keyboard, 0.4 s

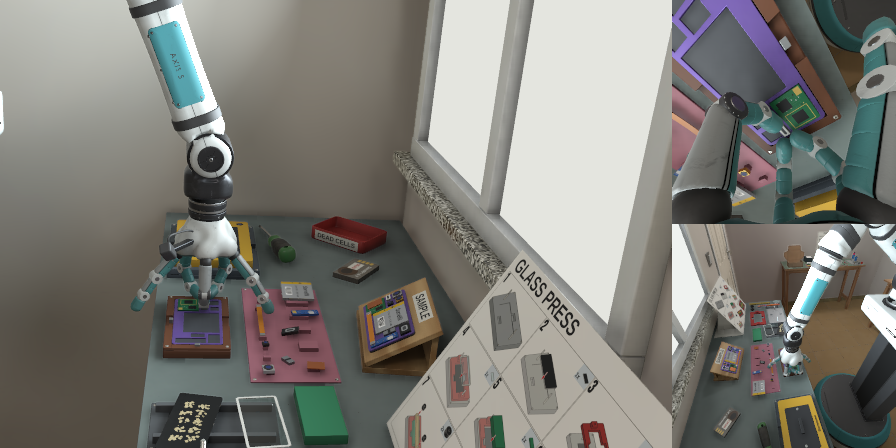R -165 595 1264, 0 100 0, -14 0 99, 15, tips 0 -16 133, 104 -33 136, 9 12 132, -9 13 133, -103 -34 137. Camera 615, 3 33 94, 100 -9 0

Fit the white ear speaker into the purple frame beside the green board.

> d4 r7 s3 z4 thumb 0 -3 0 middle 3 3 1 ring -1 1 0
